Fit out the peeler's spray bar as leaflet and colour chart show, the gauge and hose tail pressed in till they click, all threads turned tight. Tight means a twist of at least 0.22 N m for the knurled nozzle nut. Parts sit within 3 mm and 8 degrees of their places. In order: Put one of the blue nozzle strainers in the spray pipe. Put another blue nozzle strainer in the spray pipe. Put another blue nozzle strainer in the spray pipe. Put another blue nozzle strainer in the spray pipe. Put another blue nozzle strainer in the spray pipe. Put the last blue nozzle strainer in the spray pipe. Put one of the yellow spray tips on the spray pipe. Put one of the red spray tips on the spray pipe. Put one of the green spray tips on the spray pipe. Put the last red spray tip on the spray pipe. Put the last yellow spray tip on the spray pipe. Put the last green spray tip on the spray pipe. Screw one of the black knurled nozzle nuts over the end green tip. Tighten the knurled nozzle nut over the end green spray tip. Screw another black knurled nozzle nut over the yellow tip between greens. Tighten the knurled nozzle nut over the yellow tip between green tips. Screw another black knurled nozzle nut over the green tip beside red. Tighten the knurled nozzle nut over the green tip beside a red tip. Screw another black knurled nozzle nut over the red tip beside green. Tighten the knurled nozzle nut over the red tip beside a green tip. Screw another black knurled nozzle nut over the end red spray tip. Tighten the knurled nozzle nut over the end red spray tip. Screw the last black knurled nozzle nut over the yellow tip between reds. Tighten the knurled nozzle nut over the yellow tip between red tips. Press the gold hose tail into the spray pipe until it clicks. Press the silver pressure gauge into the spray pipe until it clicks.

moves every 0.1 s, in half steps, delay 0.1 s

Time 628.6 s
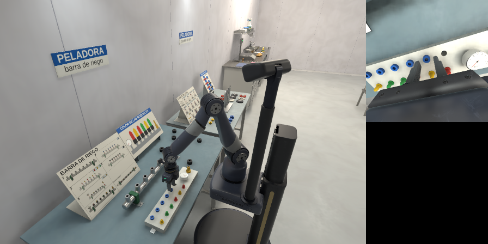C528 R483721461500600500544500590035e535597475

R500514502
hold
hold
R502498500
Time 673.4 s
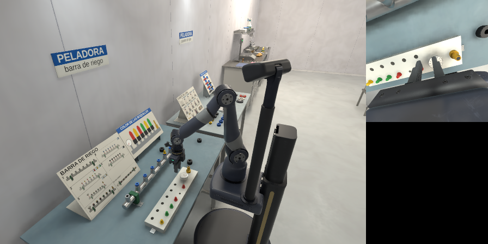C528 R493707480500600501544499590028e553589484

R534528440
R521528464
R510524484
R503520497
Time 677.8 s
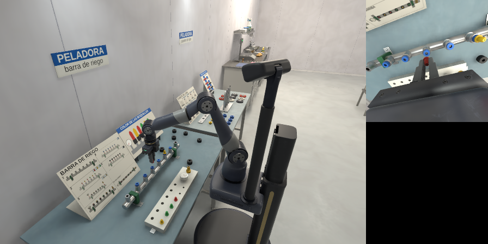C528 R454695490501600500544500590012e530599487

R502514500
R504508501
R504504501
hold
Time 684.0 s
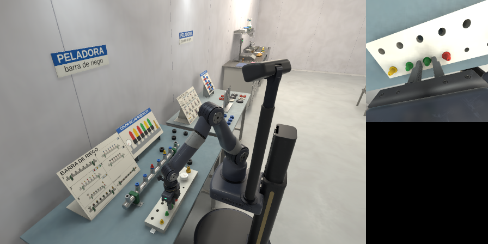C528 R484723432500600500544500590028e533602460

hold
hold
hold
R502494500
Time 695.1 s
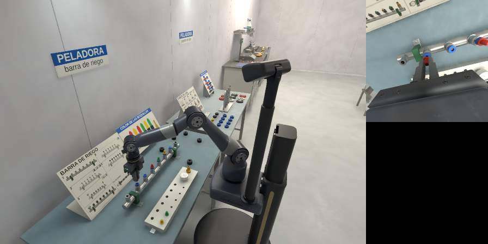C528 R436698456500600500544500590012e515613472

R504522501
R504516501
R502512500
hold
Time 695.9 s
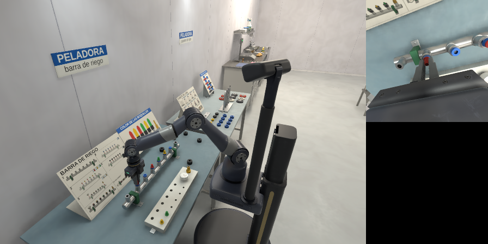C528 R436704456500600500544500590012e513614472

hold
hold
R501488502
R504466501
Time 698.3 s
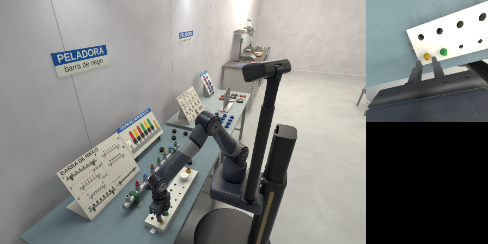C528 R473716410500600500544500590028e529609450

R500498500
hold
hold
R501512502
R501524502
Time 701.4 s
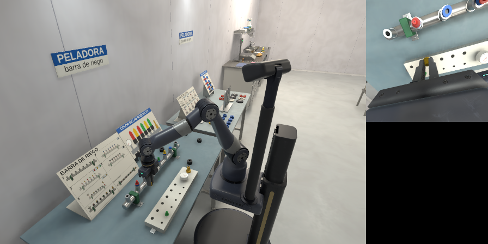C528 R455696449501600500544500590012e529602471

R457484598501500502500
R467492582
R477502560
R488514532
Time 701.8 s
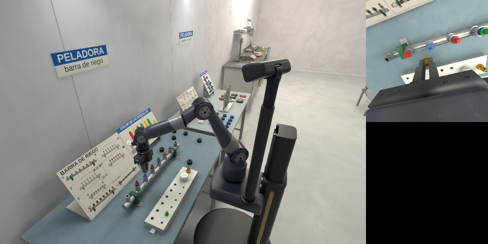C528 R447693469500600500544500590012e525604479

R497520514
R501516502
R502510500
hold
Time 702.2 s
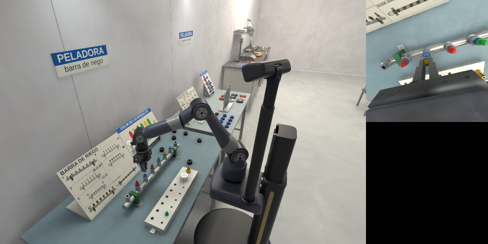C528 R445697473500600500544500590012e522605480

hold
hold
R502500500
hold
R502508500
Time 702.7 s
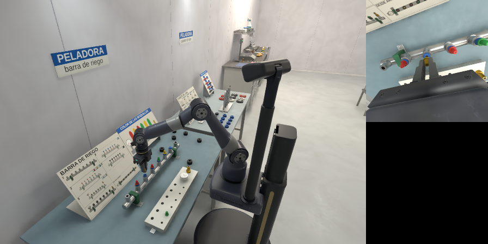C528 R445698473500600500544500590012e522605481

R502516500
R502522500
R502520500
R502516500
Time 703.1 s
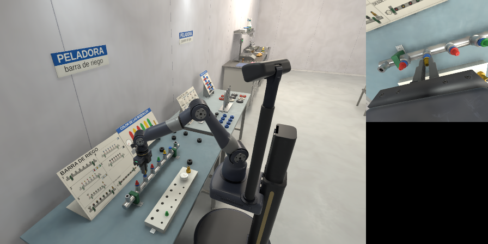C528 R445701473500600500544500590012e521606480

R502510500
R504504501
hold
hold
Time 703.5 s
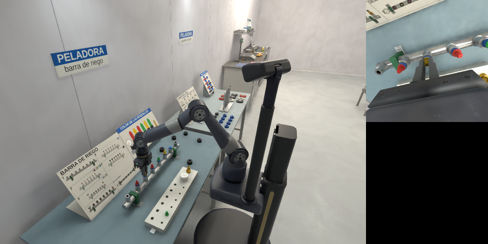C528 R445704473500600500544500590012e520607480

hold
R501498502500500500516
hold
hold
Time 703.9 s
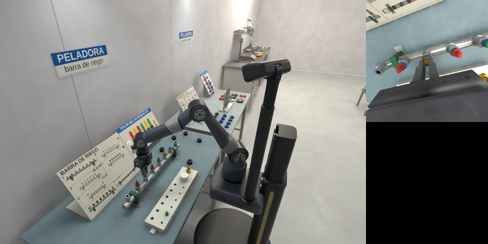C528 R445704473500600500544500590014e520607480

hold
R502488500
R502470500
R508462494
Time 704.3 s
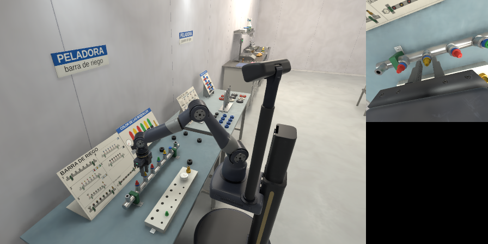C528 R444703473500600500544500590028e520607480

R515468483
R525486465
R539506444
R551518426
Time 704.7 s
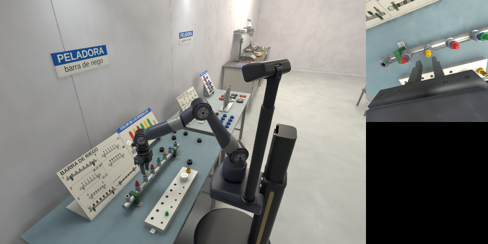C528 R447697469500600500544500590028e524604479

R557520420
R561522414
R558522416
R559524414498500500500
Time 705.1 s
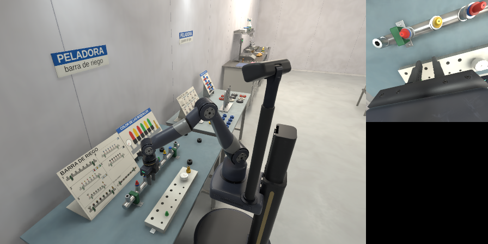C528 R458702452500600501544499590028e529602472

R558524418
R557522420
R558522418
R549524430
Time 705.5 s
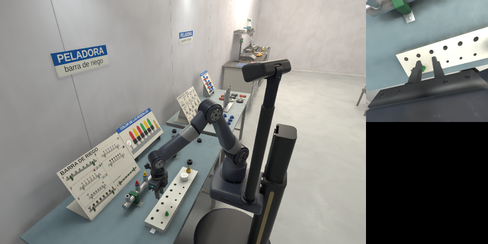C528 R470707433500600500544500590028e533601464

R535528451
R519528472
R509524488
R502516499
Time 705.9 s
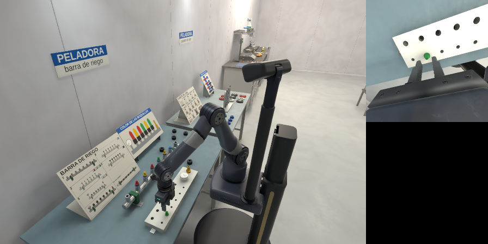C528 R478713421500600501544500590028e534603457

R501510502
R501506502
hold
hold
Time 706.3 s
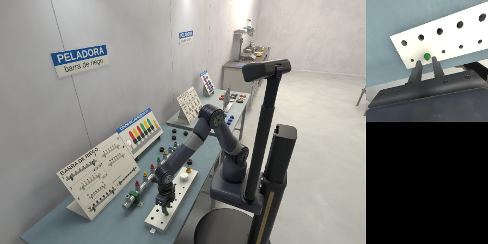C528 R478716421500600500544500590028e533604457

hold
R501512502
R501526502
R501530502
R502524500
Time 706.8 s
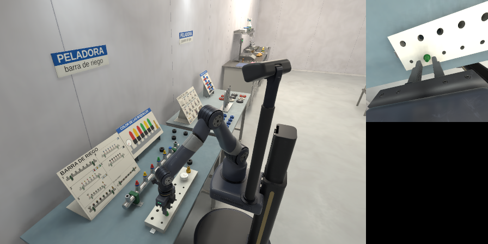C528 R478719421500600500544500590028e532605456

R502516500
R502510500
hold
hold
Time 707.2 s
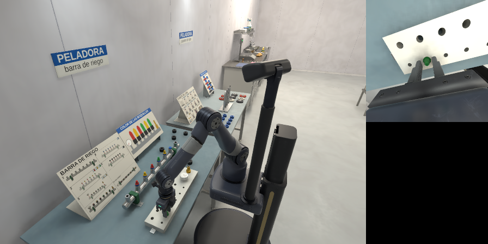C528 R478723421500600500544500590028e530606455

R501498502500500500481
hold
hold
hold
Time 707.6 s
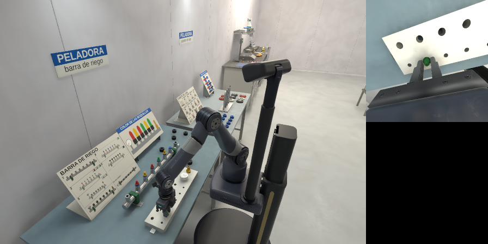C528 R478723421500600500544500590016e530607455

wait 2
R502496500500500500496
R501476502
R501452504
R501424519
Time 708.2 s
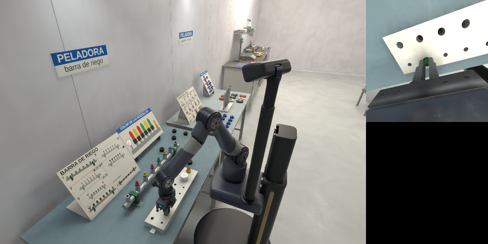C528 R478720421500600500544500590012e532604456

R500412539
R500422566
R500442591
R500466605
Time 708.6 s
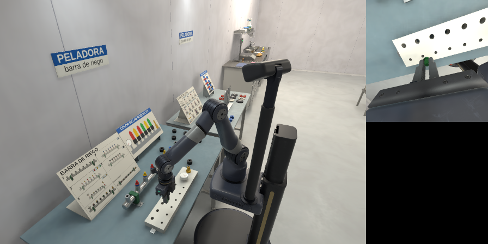C528 R478704432500600500544500590012e541596467

R501480612
R500488614
R500490615
R500490615
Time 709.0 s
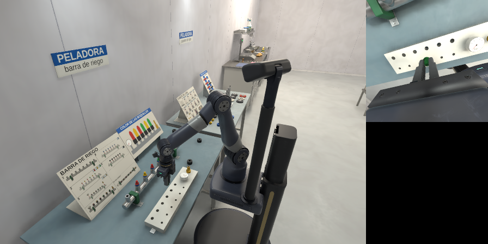C528 R478700452500600499544500590012e544593475

R500490615
R500490614
R500490614
R500490614
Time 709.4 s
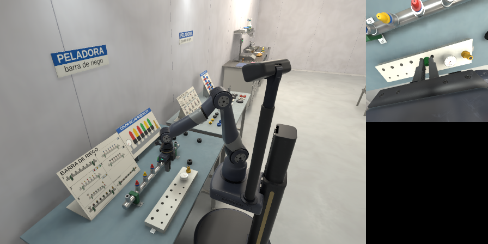C528 R478698477500600499544501590012e548591483

R500490615502500500500
R500490615
R500490614
R500490615
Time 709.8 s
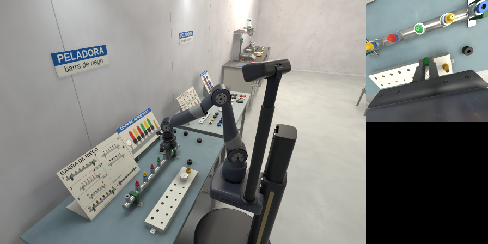C528 R479695504500600499544501590012e548591493

R498490615
R498492615
R501492612
R502498589
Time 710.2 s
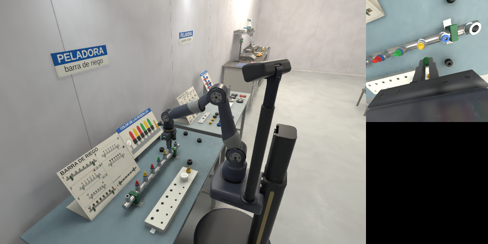C528 R478693526500600499544501590012e546593499

R502506566
R499516535502500500500
R500522515
R501518502
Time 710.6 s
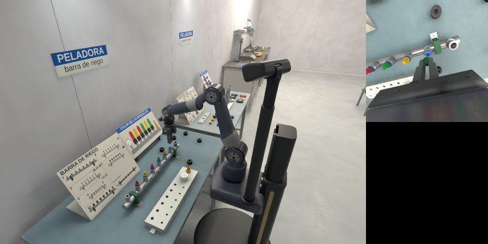C528 R479695540500600499544501590012e543595505

R500510500
hold
R502502499
hold
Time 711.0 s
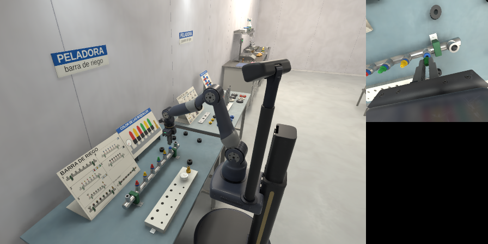C528 R478698541500600500544500590012e542596506

hold
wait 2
R502508500
R501518502
R501524502
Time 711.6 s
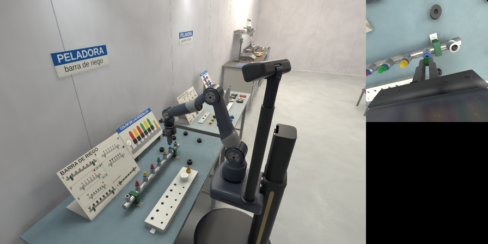C528 R479698540500600500544500590012e542596506

R502524500
R502518500
R502512500
hold
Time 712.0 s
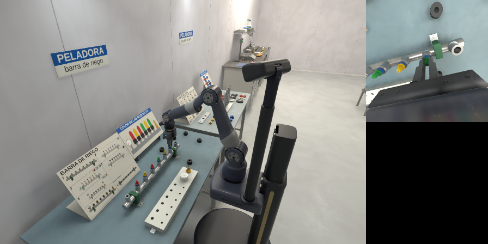C528 R479703541500600500544500590012e540597507

hold
hold
R502500500500500500516
hold
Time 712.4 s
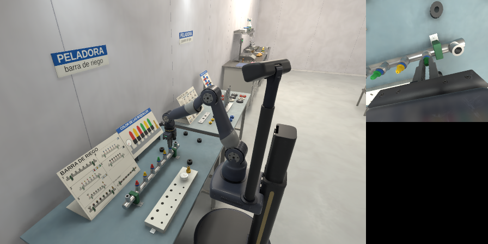C528 R479704541500600500544500590014e539597507

hold
hold
R502486500500500500526
R502464500
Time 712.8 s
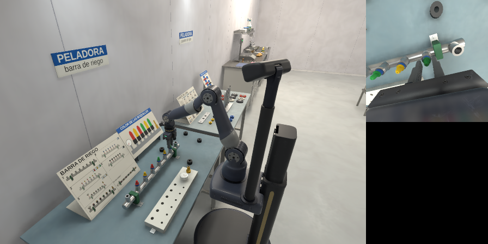C528 R479704541500600500544500590032e539597507

R504452509502496500500
R509456523502492500500
R519474548500484500500
R527500575500474500500
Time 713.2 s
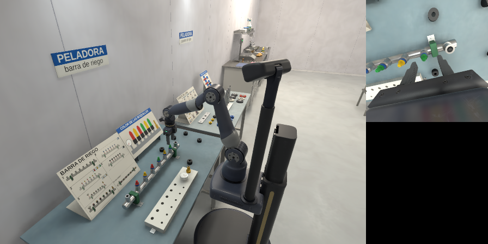C528 R480695544500600501540500592054e543595506

R532518593500468500500
R534526601500464500500
R536526602500464500500
R536526604502464500500
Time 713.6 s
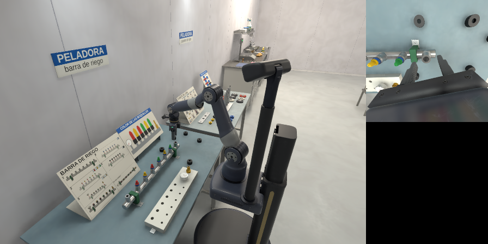C528 R488700567500600499513501599054e542600518

R536524602502464500500
R536524604502464499500
R536524604502464499500
R536526602502464500500
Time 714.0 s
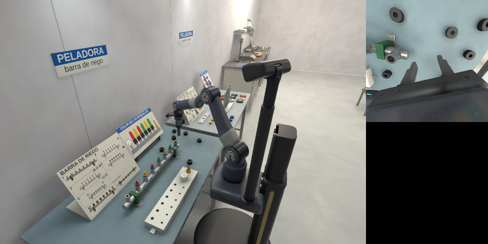C528 R494705587500600499489501599054e542605528

R537526600502464500500
R536526602502464500500
R534524601502464500500
R536524602502464500500
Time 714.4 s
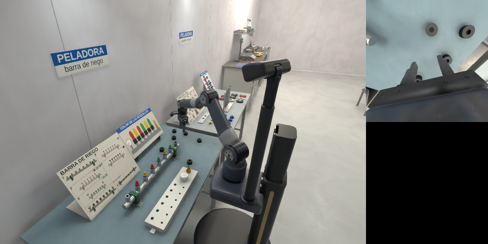C528 R502710609500600499463500593054e542614542

R530530584502470499500
R522542561502478499500
R512542534502488500500
R505534512502494500500
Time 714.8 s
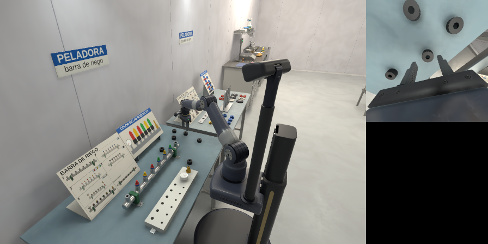C528 R508718625500600500445501584054e543627554

R502522500
R500512498
R500506498
R500502498
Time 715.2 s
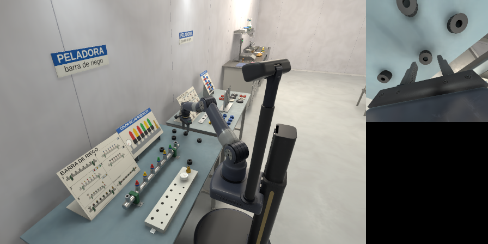C528 R508723626500600500444500583054e542631556

R500500498
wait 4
R501498496
hold
hold
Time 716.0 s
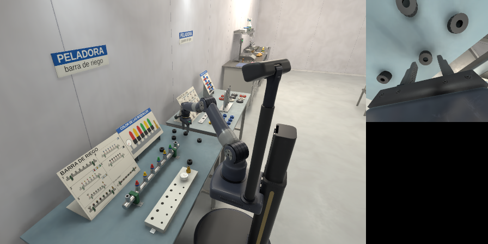C528 R508723626500600500444500583054e542631556

R500498498
hold
R500500498
R500512498
R503524497
R503528495
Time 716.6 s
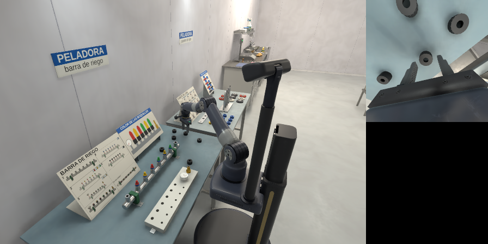C528 R508724626500600500444500583054e542631556

R503524497
R500518498
R500510498500500500474
hold
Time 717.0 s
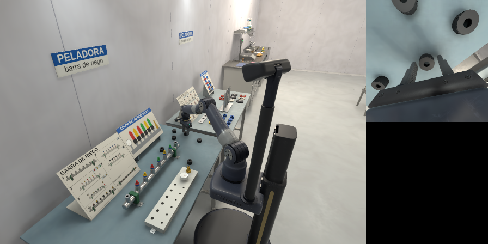C528 R508730625500600500444500583054e542633558

hold
hold
hold
hold
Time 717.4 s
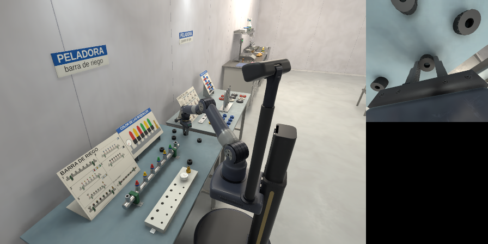C528 R508731625500600500444500583036e541633558

R500494498
R501476496500500500490
R500454492500496500500
R495428480500488500500
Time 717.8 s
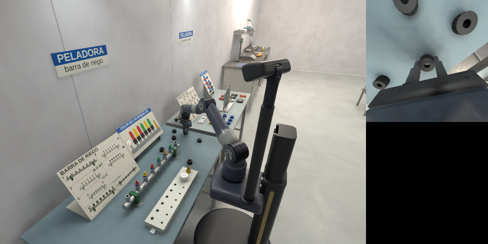C528 R508727625500600500444500583036e542632557

R488412464500478500500
R480418439500464500500
R475434419500452500500
R470452404500442500500
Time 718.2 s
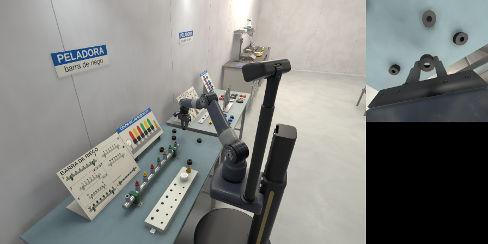C528 R504711615500600501428500569036e543621549

R468466399498438500500
R466472397498436500500
R466474399500436500500
R468474399500438500500
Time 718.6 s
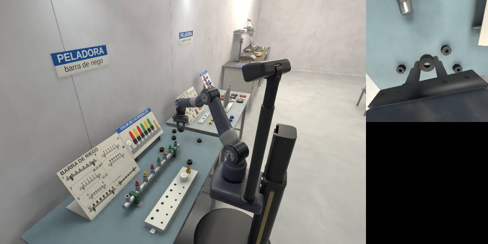C528 R496703591500600500403500523036e542606531

R466474397500436500500
R466472397500436500500
R466472397498438500500
R466474397498438500500
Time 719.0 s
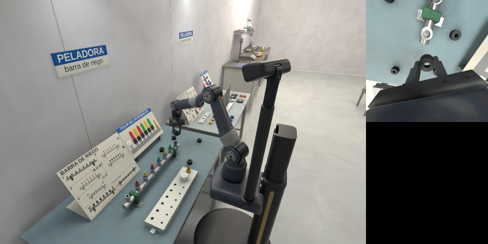C528 R488697569500600501403500476036e543599518

R466474397500436500500
R468474399500438500500
R470478406498442500500
R476488424498452500500
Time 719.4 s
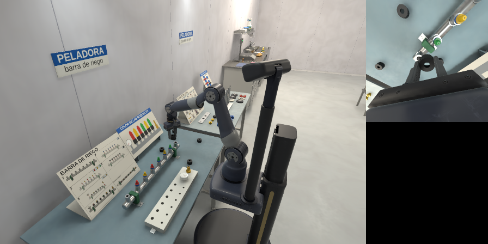C528 R482693550500600501421501439036e544596510

R484500449500468502500
R492512473500484502500
R497518489498494500500
R500516498498498500500
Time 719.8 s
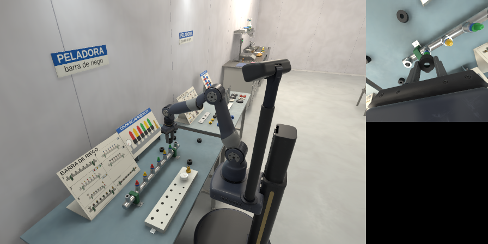C528 R479694540500600500435500424036e544595505

R502510500
R502504500
hold
hold
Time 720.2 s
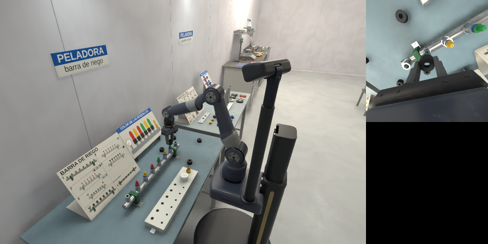C528 R478696540500600500436500423036e543595505

R502500500
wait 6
R501500502
hold
R502498500
hold
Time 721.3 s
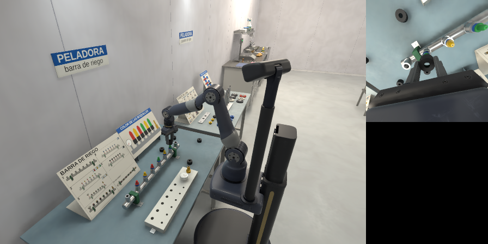C528 R478696541500600500436500423036e543595506

R502506500
R502518500
R502528500
R502534500
